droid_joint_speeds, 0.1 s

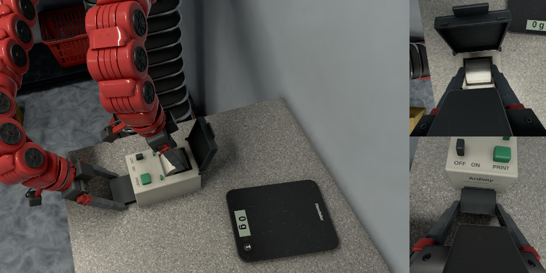R joints 53 22 -19 3 21 -31 -107, 629 -205 927, 0 60 -80, 100 0 0, 72. L joints -47 31 10 -2 -17 -30 117, 629 -58 1006, 0 31 -95, 100 0 -1, 51. Torso joints 807. Camera 1078 -157 1693, -56 21 -80, 33 94 2

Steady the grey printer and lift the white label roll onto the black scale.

[0.00, 0.00, 0.00, 0.00, 0.00, 0.00, -0.01, 0.23, -0.27, 0.15, 0.20, -0.05, -0.24, -0.06, -0.14, 0.48, 0.005]
